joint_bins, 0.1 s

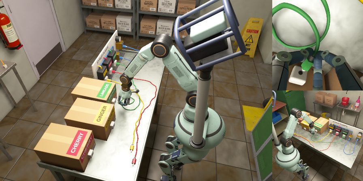R joints -3 27 114 8 26 -103, 449 42 60, 8 8 -99, -14 99 6, 3, tips 0 -18 146, 2 2 146, -7 5 143. Torso joints 275. Base. Camera -22 929 1154, 28 -67 -69, -92 -39 0

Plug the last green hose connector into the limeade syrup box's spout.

128 129 126 128 129 128 22 128 128 128 128 128 128 128 128 128 128 128 128 128
